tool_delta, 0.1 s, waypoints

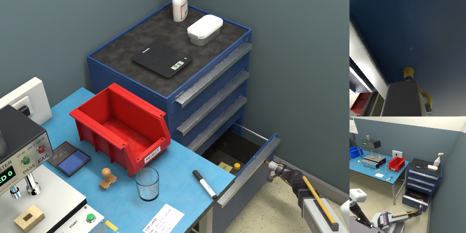R 367 1775 1530, -77 0 64, 6 100 7, 0. Camera 2086, -2 69 72, 100 4 0

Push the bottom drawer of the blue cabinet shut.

R500500562498500500500
